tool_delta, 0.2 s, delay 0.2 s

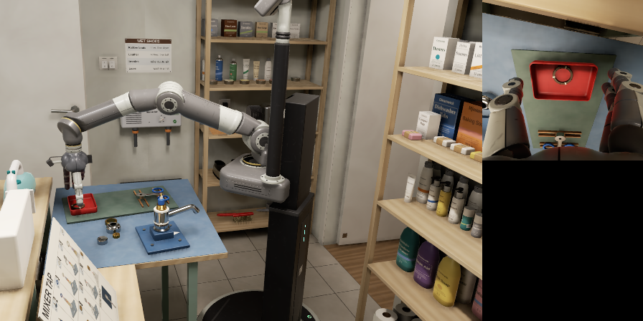R -623 756 1698, 0 100 0, -42 0 91, 152, tips 0 -89 178, 30 91 178, 0 89 179, -30 125 157. Base. Camera 834, 2 33 94, 100 -5 0

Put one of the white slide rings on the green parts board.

R496496472t500500499i500495500m500498500r500500500 B500500500
